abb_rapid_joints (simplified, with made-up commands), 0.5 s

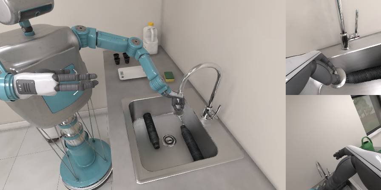R joints 62 50 -27 127 -107 53 -91, 452 -97 1357, 6 95 -31, 99 -2 15, 96, tips 15 -12 123, 21 106 124, 4 106 125. L joints 74 45 -96 75 -148 55 -55, 628 358 917, 35 -21 -91, -52 -85 0, 5, tips 15 -34 124, 16 -63 125, 7 -45 63. Torso joints 385. Camera 792 -307 1589, -41 64 -65, 85 53 -1
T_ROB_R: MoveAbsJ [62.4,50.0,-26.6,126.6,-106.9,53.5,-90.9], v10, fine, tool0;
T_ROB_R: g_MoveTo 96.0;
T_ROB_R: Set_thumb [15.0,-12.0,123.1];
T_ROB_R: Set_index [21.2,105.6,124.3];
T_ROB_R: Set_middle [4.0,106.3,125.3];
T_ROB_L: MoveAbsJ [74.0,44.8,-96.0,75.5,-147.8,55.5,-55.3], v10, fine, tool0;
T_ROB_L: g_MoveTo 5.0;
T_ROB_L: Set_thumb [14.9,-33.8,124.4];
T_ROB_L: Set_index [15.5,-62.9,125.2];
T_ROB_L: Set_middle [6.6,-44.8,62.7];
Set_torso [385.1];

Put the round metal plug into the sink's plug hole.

T_ROB_R: MoveAbsJ [62.7,50.0,-26.5,126.6,-106.8,53.7,-90.8], v10, fine, tool0;
T_ROB_L: MoveAbsJ [67.3,30.3,-100.0,62.7,-154.7,49.4,-47.9], v300, fine, tool0;
T_ROB_L: g_MoveTo 0.0;
T_ROB_L: Set_thumb [15.9,-45.7,120.3];
T_ROB_L: Set_index [17.2,-51.7,122.0];
T_ROB_L: Set_middle [6.6,-44.8,63.0];
Set_torso [383.5];
